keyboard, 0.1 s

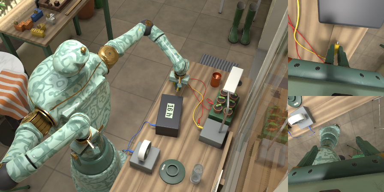R -255 1106 546, 0 100 0, -57 -1 -82, 110. L 173 1416 1121, -2 100 2, -95 -2 32, 11. Base. Camera 1511, -2 80 60, 100 2 0

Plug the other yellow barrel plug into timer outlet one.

L> a16 r8 w1 q8 l1 x11
